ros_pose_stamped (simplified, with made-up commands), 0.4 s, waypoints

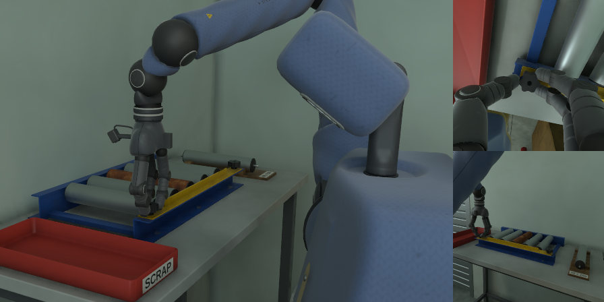R 486 -301 81, 0 0 -100, 1 -100 0, 23, tips 0 -25 176, 15 20 176, -15 21 177. Base. Camera 118 646 416, 20 -96 -21, -98 -22 3
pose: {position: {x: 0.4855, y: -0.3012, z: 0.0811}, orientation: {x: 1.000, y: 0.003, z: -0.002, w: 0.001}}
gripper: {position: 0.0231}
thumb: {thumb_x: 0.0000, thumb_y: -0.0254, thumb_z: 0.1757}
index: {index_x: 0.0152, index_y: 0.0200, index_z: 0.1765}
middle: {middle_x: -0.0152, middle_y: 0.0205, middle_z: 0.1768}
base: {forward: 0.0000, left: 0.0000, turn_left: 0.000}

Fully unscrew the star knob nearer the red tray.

pose: {position: {x: 0.4843, y: -0.3015, z: 0.0814}, orientation: {x: 0.926, y: 0.377, z: -0.002, w: 0.000}}
gripper: {position: 0.0092}
thumb: {thumb_x: 0.0000, thumb_y: -0.0021, thumb_z: 0.1664}
index: {index_x: 0.0152, index_y: 0.0063, index_z: 0.1717}
middle: {middle_x: -0.0152, middle_y: 0.0049, middle_z: 0.1711}
base: {forward: 0.0002, left: 0.0002, turn_left: 0.000}
